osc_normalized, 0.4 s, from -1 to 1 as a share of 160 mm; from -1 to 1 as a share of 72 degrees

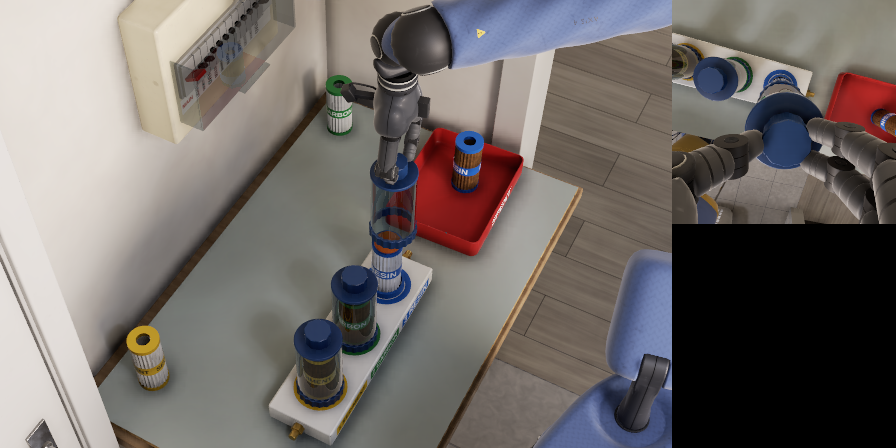R 621 -39 1245, 2 -3 -100, 64 -77 4, 32, tips 0 -27 176, 15 28 178, -15 25 177. Camera -287 648 2472, 54 -34 -77, -55 -84 -1

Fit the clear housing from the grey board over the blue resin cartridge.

[0.032, 0.002, -0.052, 0.003, 0.000, 0.009, 0.78, 0.000, 0.000, 0.000, 0.000, 0.000, 0.000, 0.000, 0.000, 0.000]
